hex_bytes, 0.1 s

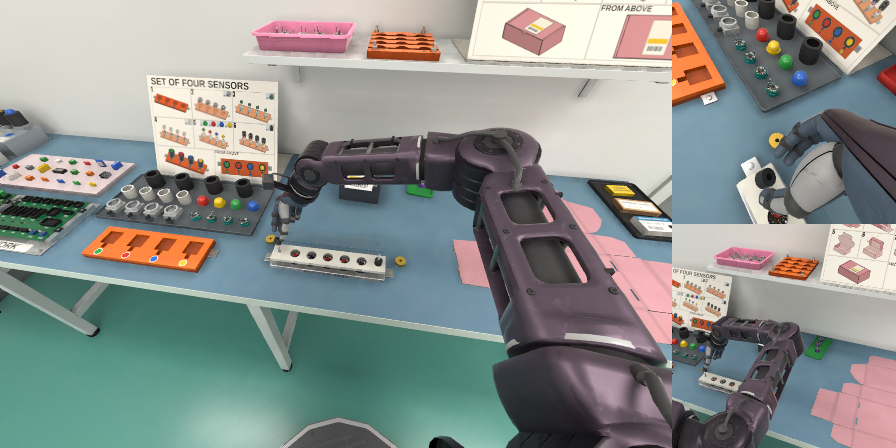R -127 427 387, -25 86 -44, -40 32 86, 31, tips 12 17 105, 20 60 105, 5 61 105, -8 34 56, -18 33 50. Base. Head -12 46. Camera 515, 0 72 69, 100 0 0

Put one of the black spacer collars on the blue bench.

7F980383F81A81D8039DA800800800800800800800800800800800800800800800800800800800800
